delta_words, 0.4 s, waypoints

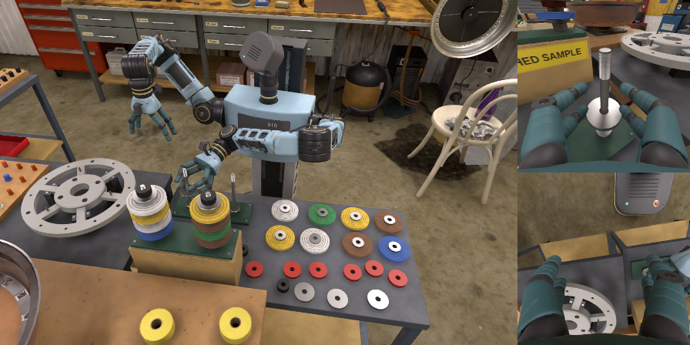R -343 625 898, 0 100 0, 96 0 -29, 112, tips 19 -66 131, 19 66 131, -19 66 131, -19 -66 131. L -218 724 741, -59 30 -75, -78 0 62, 42, tips 19 29 131, 19 -29 131, -19 -30 131, -19 31 131. Base. Camera 1610, 0 67 74, 100 -1 0

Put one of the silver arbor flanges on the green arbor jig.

R right 0 L down 45 tipaway 0 open 1t500500499i500500500m500527491r500469490 B500500500
